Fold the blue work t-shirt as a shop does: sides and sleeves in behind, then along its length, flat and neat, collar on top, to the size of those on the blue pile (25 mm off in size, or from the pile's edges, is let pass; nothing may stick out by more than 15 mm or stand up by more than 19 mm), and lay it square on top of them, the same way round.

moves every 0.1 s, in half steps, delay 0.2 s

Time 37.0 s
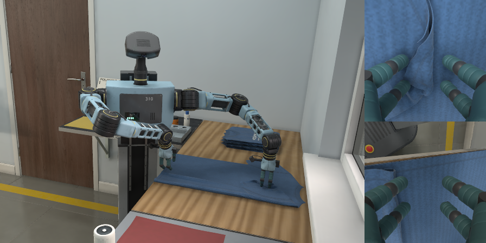C518 R488685651512588545524453585039t519472631i519528631m481527631r481472631e427612579 L607693629503599513527487595039t519528631i519472631m481472631r481528631e572613686

L497498504
L498498505
L499498512
L501498515
L503498519
L505498522
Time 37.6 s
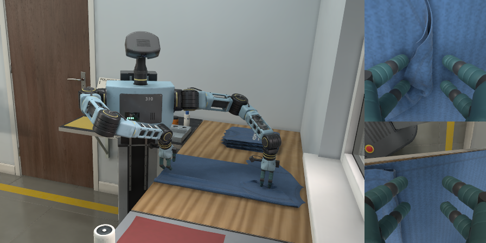C518 R488685651512588545524453585039t519472631i519528631m481527631r481472631e427613579 L607693629503599513527487595039t519528631i519472631m481472631r481528631e572613687

L505498527
L505498527
L505498527
L505498529
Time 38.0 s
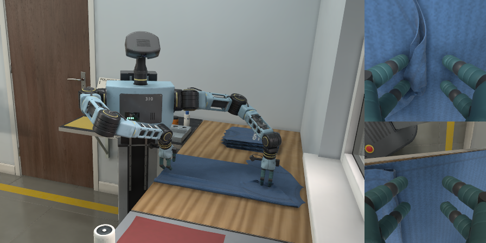C518 R488685651512588545524453585039t519472631i519528631m481527631r481472631e427613579 L608693633503599513527487595039t519528631i519472631m481472631r481528631e571613689

L505498529
L505498529
L505498529
L505498527
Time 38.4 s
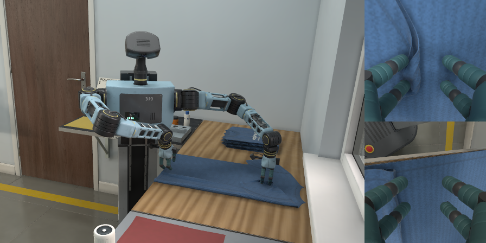C518 R488685651512588545524453585039t519472631i519528631m481527631r481472631e427613579 L609693637503599513527487595039t519528631i519472631m481472631r481528631e570614692

L505498527
L505500529e491508513
L505500529
L505498527
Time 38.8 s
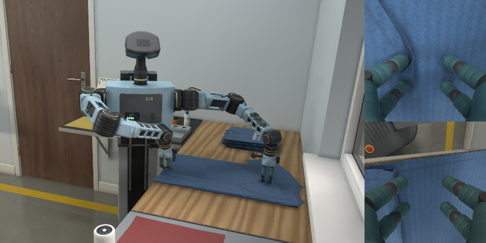C518 R488685651512588545524453585039t519472631i519528631m481527631r481472631e427613579 L611693642503599513527487595039t519528631i519472631m481472631r481528631e568614695

L503498523
L501498520
L501498515
L501498511
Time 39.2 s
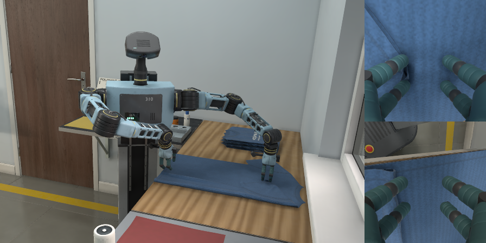C518 R488685651512588545524453585039t519472631i519528631m481527631r481472631e426613579 L612693646503599513527487595039t519528631i519472631m481472631r481528631e566615698

hold
hold
hold
R498496496500502500500 L497484504
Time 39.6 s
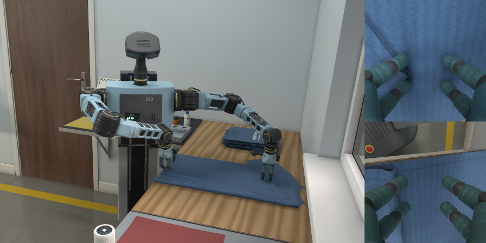C518 R488685651512588545524453585039t519472631i519528631m481527631r481472631e426613579 L613693648503599513527487595039t519528631i519472631m481472631r481528631e566615699

R498494487501506502500 L497468504
R497488472499510503500 L498456505
R494484458499514503500 L497456504
R493478443498520505500 L496466496500502500500
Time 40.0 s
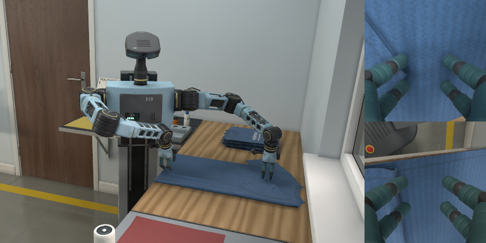C518 R488684650513588545526453585039t519472631i519528631m481527631r481472631e426612578 L613690648503599513527487595039t519528631i519472631m481472631r481528631e565615699

R493474429499526507500t500501500i500499500m500499500r500501500 L490476485500506500500
R492472421497530508500m500500501r500501500 L484480463500512500500e509502487
R489470416497530508500r500500501 L475480446500518500500e515504477
R486470415497532508500r500499500 L464474424501524502500
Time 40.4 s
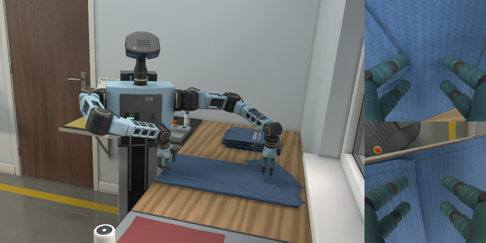C518 R488681640515589543537455581039t519472631i519528631m481527631r481473631e420610575 L612685647504599513528487595039t519528631i519472631m481472631r481528631e565614700

R483470417498532510500r500500501 L456468408499528503500
R481472418498532510500r500501500 L449466400499532503500
R479472419498530510500m500500499r500501500 L446464397499534503500t500499500i500501500m500502500r500499500
R475474421497530508500 L441466402499534503500m500501500
